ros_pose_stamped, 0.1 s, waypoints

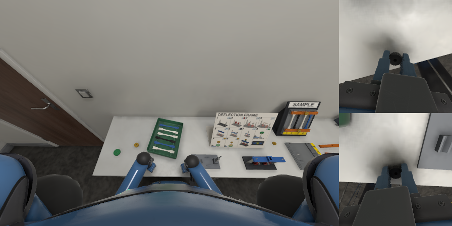R 252 -122 16, 0 0 -100, 24 -97 0, 24. L 262 135 36, 0 0 -100, -51 -86 1, 24. Base. Head 0 54. Camera 103 0 897, 59 0 -81, 0 -100 0
right_pose: {position: {x: 0.2523, y: -0.1217, z: 0.0159}, orientation: {x: -0.993, y: -0.121, z: 0.001, w: 0.001}}
right_gripper: {position: 0.0242}
left_pose: {position: {x: 0.2618, y: 0.1355, z: 0.0362}, orientation: {x: 0.964, y: -0.266, z: -0.001, w: 0.003}}
left_gripper: {position: 0.0243}
base: {forward: 0.0000, left: 0.0000, turn_left: 0.000}
head: {pan: 0.001, tilt: 0.942}

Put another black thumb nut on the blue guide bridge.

right_pose: {position: {x: 0.2524, y: -0.1218, z: 0.0334}, orientation: {x: -0.993, y: -0.115, z: 0.000, w: 0.001}}
right_gripper: {position: 0.0000}
left_pose: {position: {x: 0.2612, y: 0.1358, z: 0.0363}, orientation: {x: 0.964, y: -0.266, z: -0.003, w: 0.004}}
left_gripper: {position: 0.0005}
base: {forward: -0.0001, left: 0.0003, turn_left: 0.000}
head: {pan: 0.005, tilt: 0.942}
